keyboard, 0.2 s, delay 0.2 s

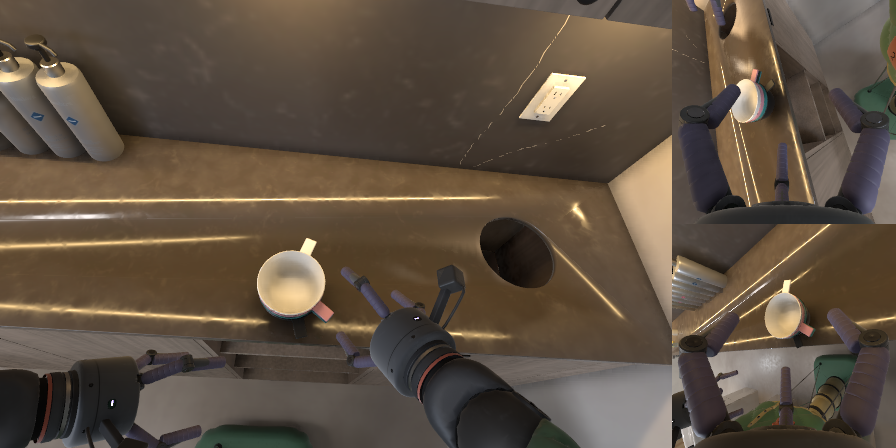R 88 480 154, -37 63 68, 93 24 29, 102. L -119 529 50, 76 62 21, 5 26 -96, 102. Camera 706, 10 86 50, 99 -11 0

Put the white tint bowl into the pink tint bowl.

esc
